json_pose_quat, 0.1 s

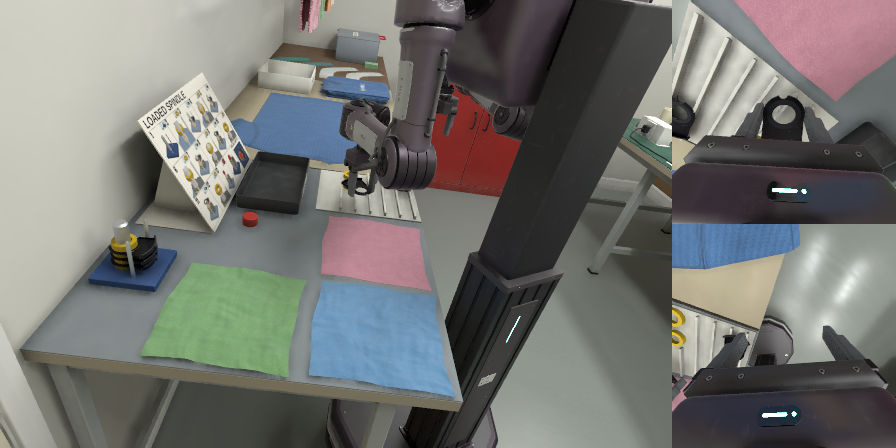R 495 -214 148, 0 0 -100, 0 -100 0, 110. L 323 128 67, 0 -1 -100, -12 99 -1, 57. Base. Camera -538 678 606, 73 -41 -55, -42 -90 12
{"right": {"position": [0.495, -0.214, 0.148], "rotation": [0.000, 1.000, 0.000, -0.001], "gripper": 0.110}, "left": {"position": [0.323, 0.128, 0.067], "rotation": [0.000, 0.059, -0.998, 0.005], "gripper": 0.057}, "base": [0.000, 0.000, 0.000]}

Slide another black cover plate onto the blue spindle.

{"left": {"position": [0.336, 0.164, 0.069], "rotation": [-0.001, 0.137, -0.991, -0.001], "gripper": 0.047}}
